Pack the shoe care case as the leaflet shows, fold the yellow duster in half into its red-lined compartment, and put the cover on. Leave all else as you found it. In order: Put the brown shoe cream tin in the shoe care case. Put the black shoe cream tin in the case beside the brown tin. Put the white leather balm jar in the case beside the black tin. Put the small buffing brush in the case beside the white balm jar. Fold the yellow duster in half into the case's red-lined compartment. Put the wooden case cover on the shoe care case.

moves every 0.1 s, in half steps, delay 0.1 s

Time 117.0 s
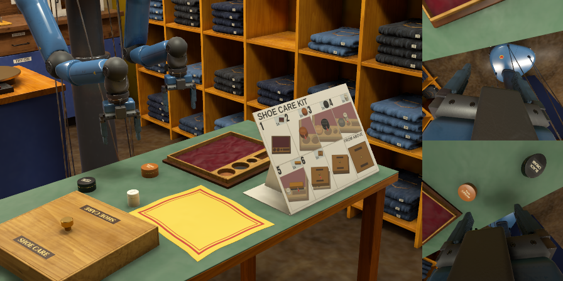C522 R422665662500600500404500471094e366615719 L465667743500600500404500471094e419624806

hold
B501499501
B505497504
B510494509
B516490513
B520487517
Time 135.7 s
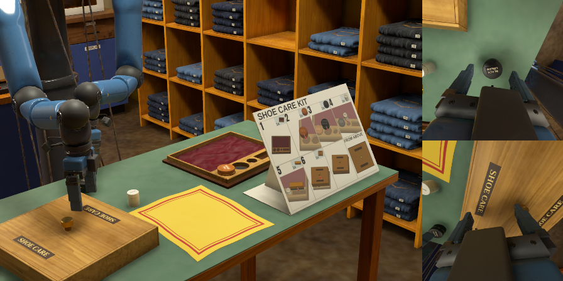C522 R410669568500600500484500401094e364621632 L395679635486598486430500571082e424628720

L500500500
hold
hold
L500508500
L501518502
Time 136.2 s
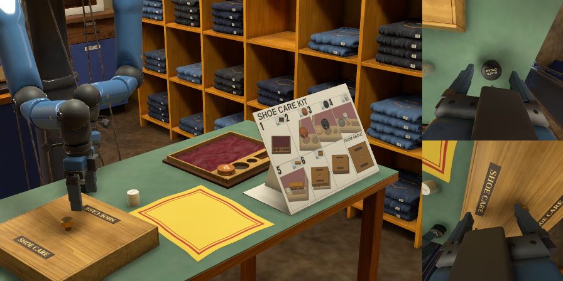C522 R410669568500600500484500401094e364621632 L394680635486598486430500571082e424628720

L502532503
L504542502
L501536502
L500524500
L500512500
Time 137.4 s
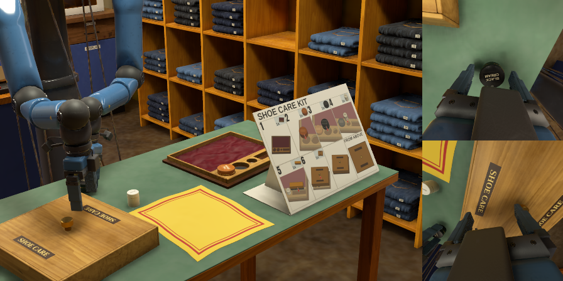C522 R410669568500600500484500401094e364621632 L395689635486598486430500571065e424628721

L500498500500500500460
L500498500500500500490
L500498500500500500490
L498500501500500500490
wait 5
L502484499
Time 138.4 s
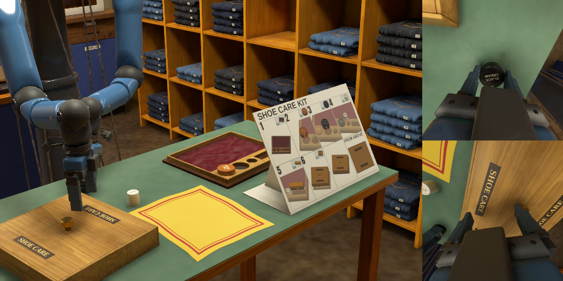C522 R410669568500600500484500401094e364621632 L395689635486598486430500572054e424628721

L507466500
L526450506
L550446510
L575456514
L593472517
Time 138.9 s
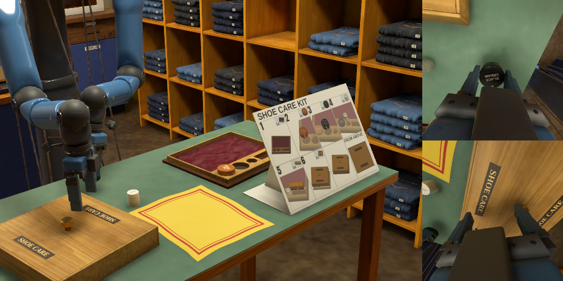C522 R410669568500600500484500401094e364621632 L403678637486598486430500572054e426629724

L599482519
L601488518
L602492517
L602496520
L602496520
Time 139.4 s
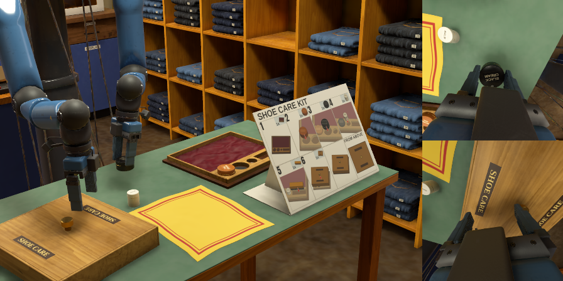C522 R410669568500600500484500401094e364621632 L431674642485598486430500572054e427629728

L603496519
L602498517
L602500517
L603500519
L603500519
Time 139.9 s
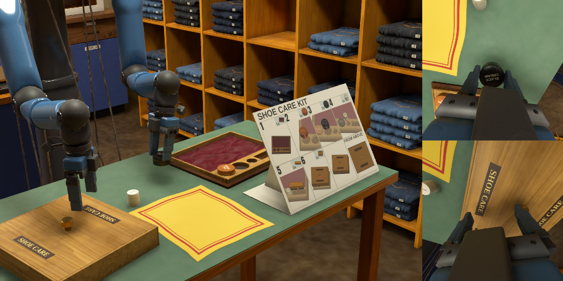C522 R410669568500600500484500401094e364621632 L459673647485598486430500572054e430629724

L602500517
L603502519
L603502519
L603502519
L602504517
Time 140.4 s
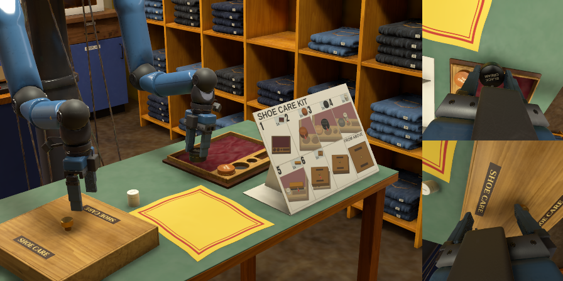C522 R410669568500600500484500401094e364621633 L487674652485598486430500572054e441627716

L602506517
L598510517
L588516516
L559522510
L529524506
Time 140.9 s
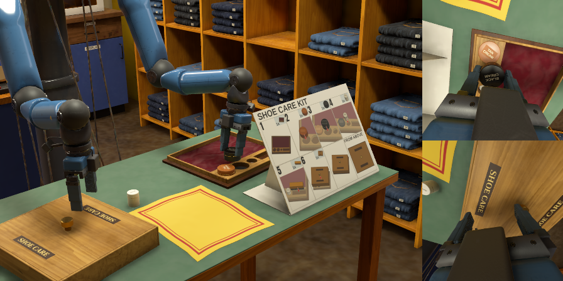C522 R410669568500600500484500401094e364621632 L513677657485598486430500572054e455622710

L508516502
hold
hold
L500498500
hold
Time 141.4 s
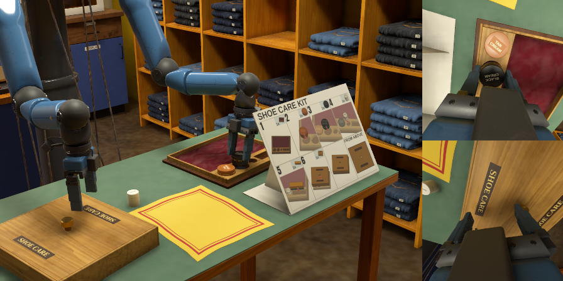C522 R410669568500600500484500401094e364621632 L515680657486598486430500572054e456622710

hold
hold
L499504503
L500508504
L502514503
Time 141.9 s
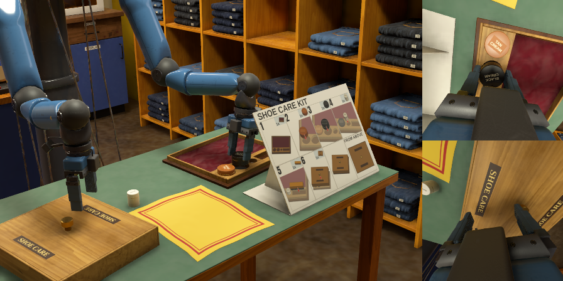C522 R410669568500600500484500401094e364621632 L515681658486598486430500572054e456622710

L501518502
L500518500
L500518500
L500514500
L500510500
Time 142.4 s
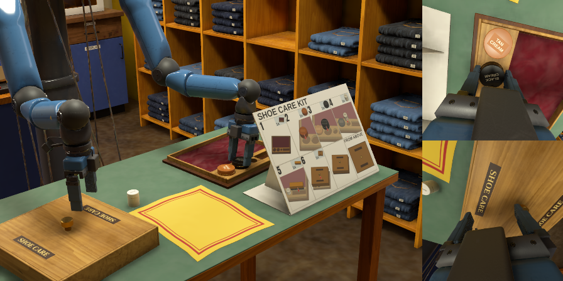C522 R410669568500600500484500401094e364621632 L515686658486598486430500571054e457621710

L500506500
hold
hold
L500502500500500500518
hold
hold
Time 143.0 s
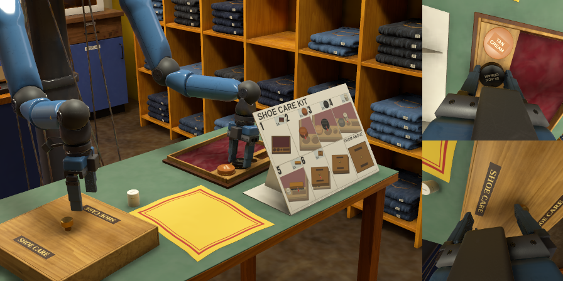C522 R410669568500600500484500401094e364621632 L515687658486598486430500571057e457621710

hold
hold
hold
L498496501
L497484499
L490472494
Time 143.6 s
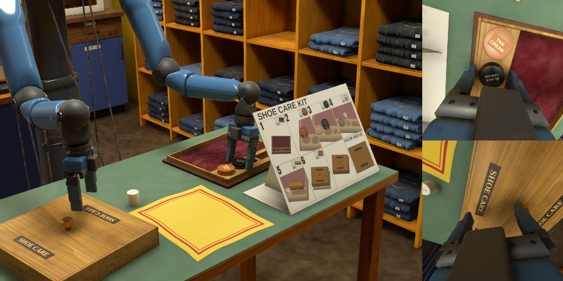C522 R410669568500600500484500401094e364621632 L515686658486598486430500571072e456621710

L465468479
L438472462502500499490
L421482451505500497500
L414488448504500495500
L412494447504500495500
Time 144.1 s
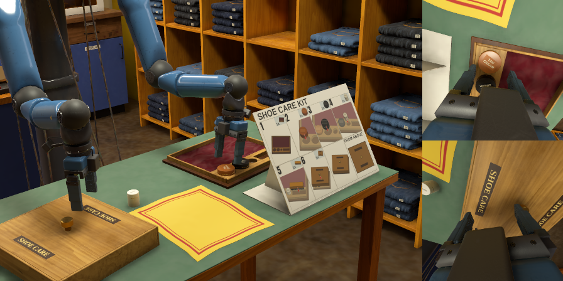C522 R410669568500600500484500401094e364621632 L501680649488599488430500571072e447624709

L412496447504500495500
L412498445504500495500
L412498445505500497500
L412498447505500497500
L412498447504500495500
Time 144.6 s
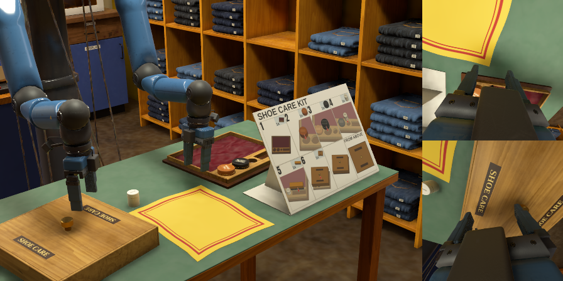C522 R410669568500600500484500401094e364621632 L476679634493599493430500571062e439625706

L411498446504500495500
L413498446504500495500
L413498446504502495500
L413498446505502497500
L413496446503500498500
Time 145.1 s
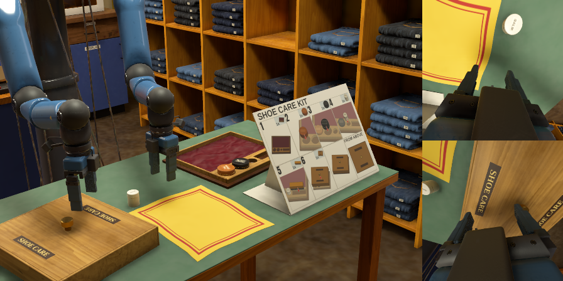C522 R410669568500600500484500401094e364621632 L452678619498600498431500572062e434622696

L421498451502500496500
L439498463
L461498476
L482498489
hold
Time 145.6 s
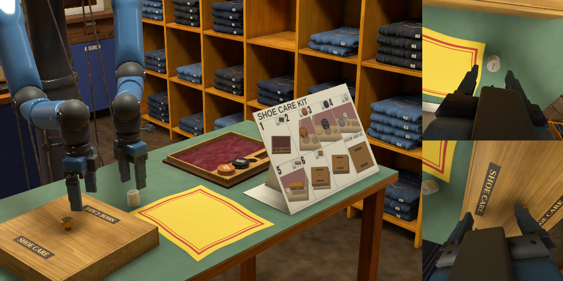C522 R410669568500600500484500401094e364621632 L435678608500600500430500572062e429619688

hold
hold
hold
hold
L500510500
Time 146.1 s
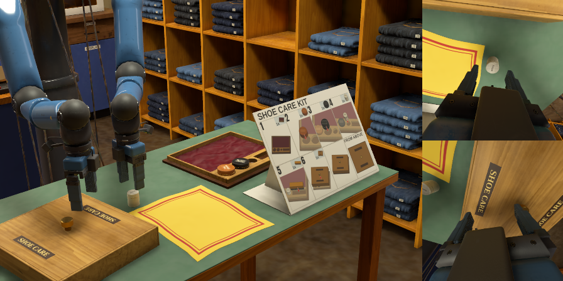C522 R410669568500600500484500401094e364621632 L435678608500600500430500572062e429619688

L501520502
L501532502
L501542502
L500536500
L500524500
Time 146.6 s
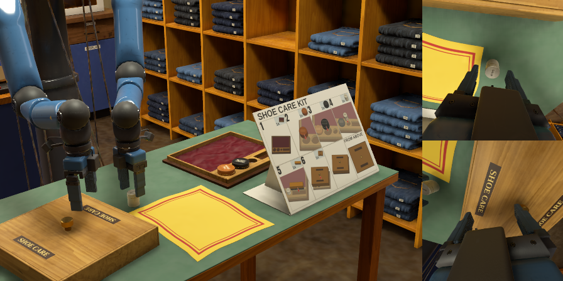C522 R410669568500600500484500401094e364621632 L435686609500600500431500572062e430619688

hold
hold
L500500500500500500460
L500500500500500500460
L500500500500500500460
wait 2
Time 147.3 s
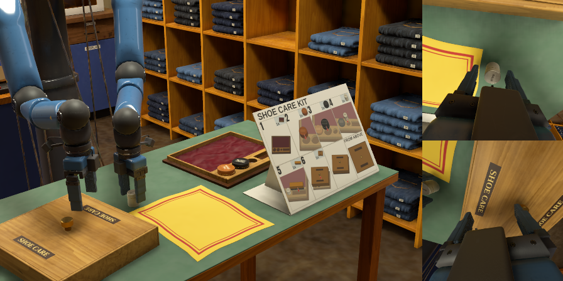C522 R410669568500600500484500401094e364621632 L436688608500600500430500572062e430619688

hold
L500498500500500500460
L500498500500500500460
L500500500500500500467
hold
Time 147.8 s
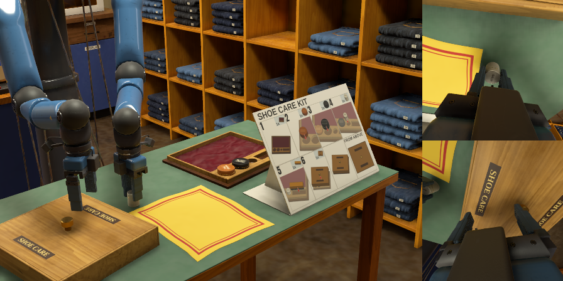C522 R410669568500600500484500401094e364621632 L436688608500600500430500572032e430619687

hold
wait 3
L502484503
L508466507
L527450519500498500500
L546438531
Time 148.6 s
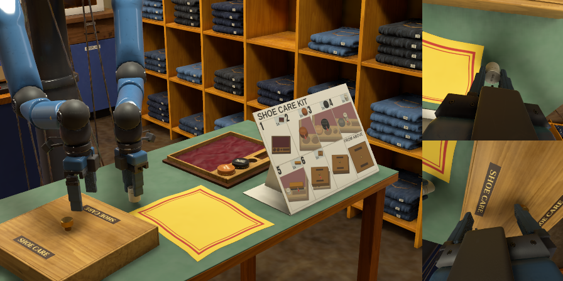C522 R410669568500600500484500401094e364621632 L438682610500600500430500571032e430620690

L564444542500496500500
L576454551502494499500
L581464555502492499500
L585472555502492499500
L585478555500492500500
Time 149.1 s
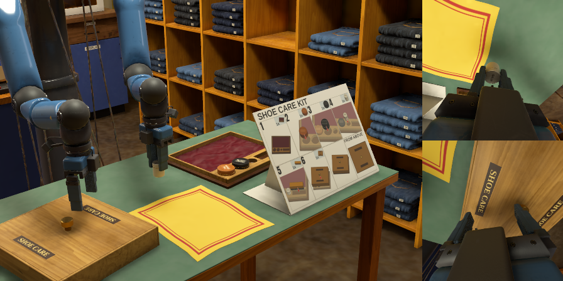C522 R410669568500600500484500401094e364621632 L459669624500600500426500567032e436623699

L586484556500492500500
L586488556502492499500
L587490558502492499500
L586492556500492500500
L586496556500492500500
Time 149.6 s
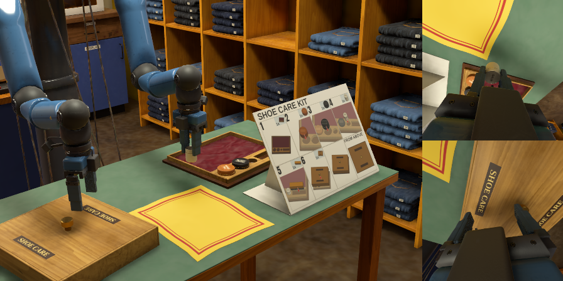C522 R410669568500600500484500401094e364621632 L482666639499600499421500561032e441624706

L586500556502494499500
L587504558502494499500
L586508556502492499500
L586510556501492497500
L585516555499492498500
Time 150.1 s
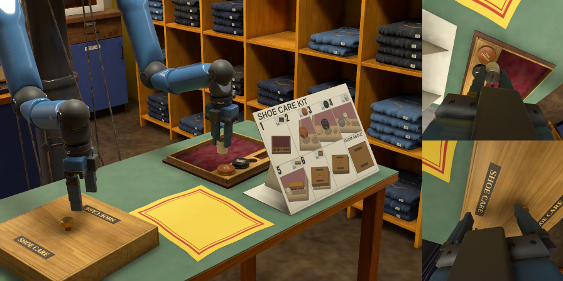C522 R410669568500600500484500401094e364621632 L506668655500600500417500556032e449624709

L582522554500492500500
L577530550502494499500
L567538544501496497500
L545538529499496498500
L521532513
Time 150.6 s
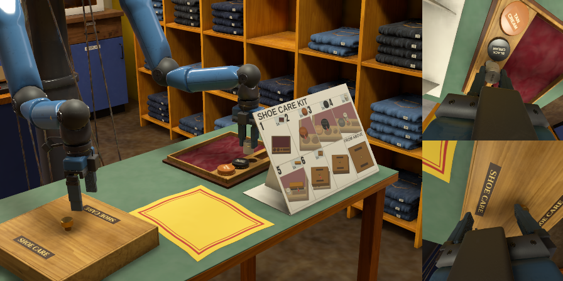C522 R411669568500600500484500401094e364621632 L525677668499600500414500551032e458621710

L506518503
hold
hold
hold
hold
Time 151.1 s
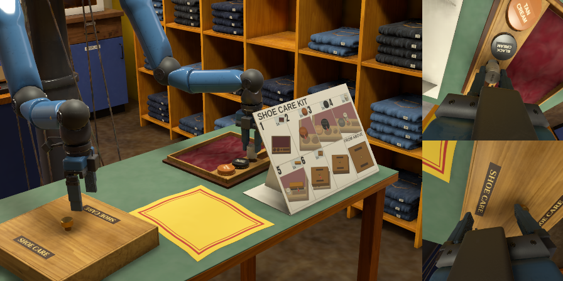C522 R410669568500600500484500401094e364621632 L526679668500600500414500551032e458621710

L498504497
L496508493
L497512495
L498516497
L499518498
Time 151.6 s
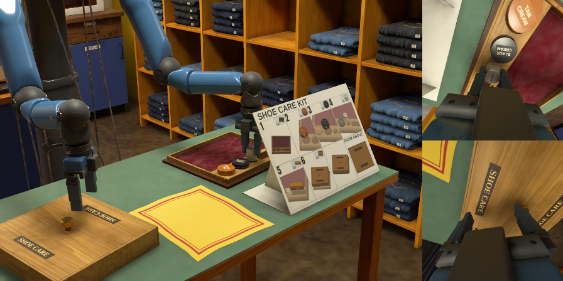C522 R410669568500600500484500401094e364621632 L526682667500600500414500551032e458621710

L500518500
L498522501
L498526501
L498528501
R505502497
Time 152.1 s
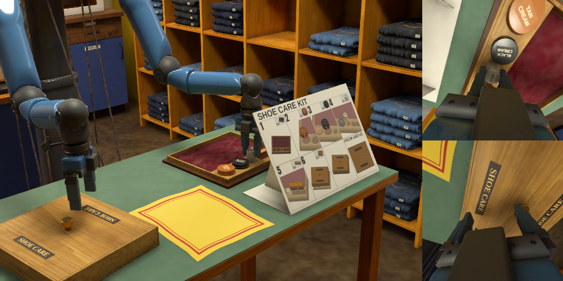C522 R410669569501600500484500401094e364621633 L526682667500600499414501551032e459620709

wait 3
L498514501
L498502501
L498488501
L500476500
L498478501
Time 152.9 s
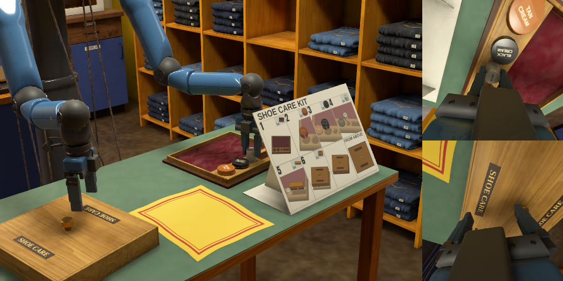C522 R411669568500600500484500401094e364622632 L526681667500600500414500551032e458621710

hold
hold
hold
hold
hold
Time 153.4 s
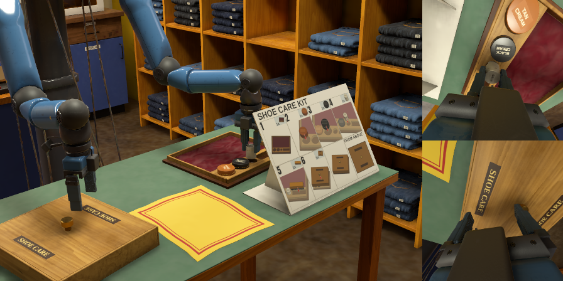C522 R410669568500600500484500401094e364621632 L526679667500600500414500551032e458621710

hold
hold
hold
hold
L501496502
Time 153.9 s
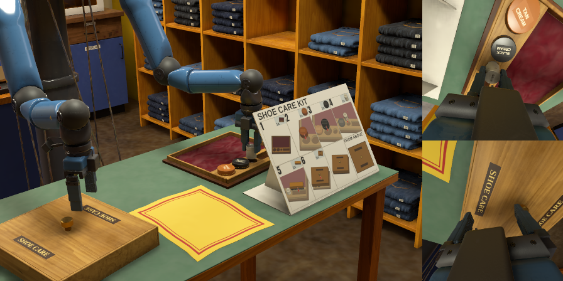C522 R410669568500600500484500401094e364621632 L526679667500600499414500551032e458621710

L501492506
L500492507
L500492507
L500494504
hold
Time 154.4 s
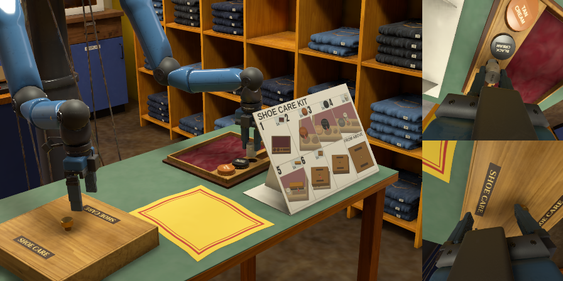C522 R410669568500600500484500401094e364621632 L526677669500600499414500551032e458621710

hold
hold
hold
L500506500
L501514502
L501520502
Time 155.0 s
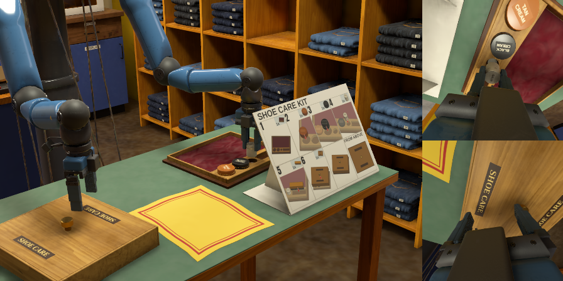C522 R410669568500600500484500401094e364621632 L526679669500600500414500551032e458621710

L501522502
L500522500
L500520500
L500518500
L500514500
